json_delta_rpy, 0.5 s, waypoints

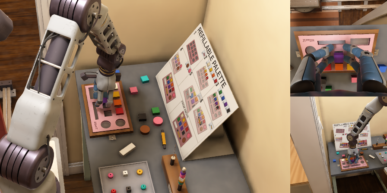R 552 414 51, -13 0 -99, 0 100 0, 22, tips 18 -19 146, 18 19 146, -18 20 147, -18 -20 147. Base. Camera 373 -773 1401, 19 65 -74, 98 -21 6

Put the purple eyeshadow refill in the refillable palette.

{"arm": {"position": {"x": 0.0, "y": 0.1, "z": -6.9}, "rotation": {"roll": 0.2, "pitch": 0.3, "yaw": -0.1}, "grip": 0.18, "thumb": {"thumb_x": 0.0, "thumb_y": -0.1, "thumb_z": 0.4}, "index": {"index_x": 0.0, "index_y": 0.9, "index_z": 0.4}, "middle": {"middle_x": 0.0, "middle_y": -7.2, "middle_z": -2.2}, "ring": {"ring_x": 0.0, "ring_y": 6.0, "ring_z": -2.0}}, "base": {"forward": 0.0, "left": -0.1, "turn_left": 0.0}}
